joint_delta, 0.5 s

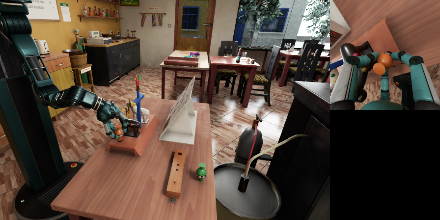R joints 6 22 89 45 -72 130, 595 56 94, 24 24 -94, -66 -67 -34, 34, tips 0 -25 152, 22 13 152, -22 13 152. Torso joints 674. Base. Camera 1115 -469 558, -42 79 -44, 88 48 3

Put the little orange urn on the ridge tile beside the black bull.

R501500489503507491485t500510497i487494494m513494495 B500500500
